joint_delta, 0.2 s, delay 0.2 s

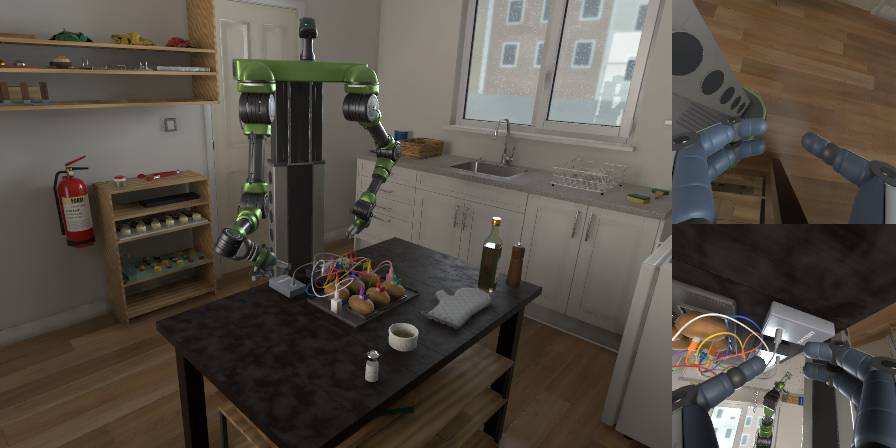R joints 27 7 85 63 -107 130, 423 -243 865, -38 55 -74, -68 -71 -18, 36, tips 0 -27 130, 12 27 131, -12 25 131. L joints -55 -60 111 17 -103 -23, -98 299 763, -50 -16 -85, -45 89 10, 34, tips 0 26 129, 12 -25 131, -12 -25 130. Torso joints 668. Base. Camera 1840 -630 1549, -87 37 -32, 39 92 2

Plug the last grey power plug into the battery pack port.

R526543496509458523541t500477515i500517515m500520515 L500500499500500500500t500500500i500500500m500500500 B500500500
